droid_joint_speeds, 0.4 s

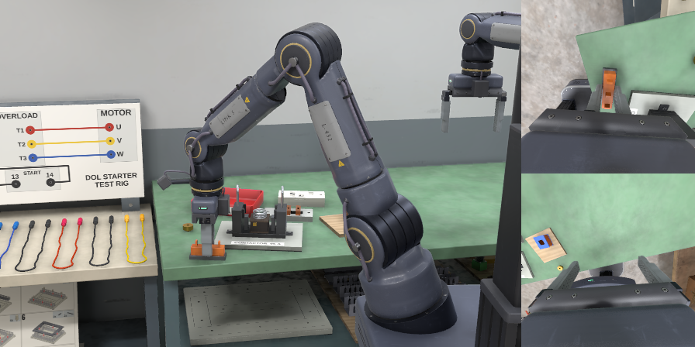R joints -40 25 -15 74 -12 91 27, 450 -76 238, 0 0 -100, 0 -100 0, 110. L joints 32 7 -24 106 -10 51 34, 254 525 25, 0 0 -100, 100 -10 0, 21. Torso joints 437. Base. Camera -1059 454 577, 96 -3 -29, -3 -100 0

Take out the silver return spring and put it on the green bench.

[0.00, 0.00, 0.00, 0.00, 0.00, 0.00, 0.00, 0.00, -0.01, -0.02, 0.00, -0.01, -0.01, 0.03, 0.01, 0.69, 0.000, 0.000, 0.000, 0.000]
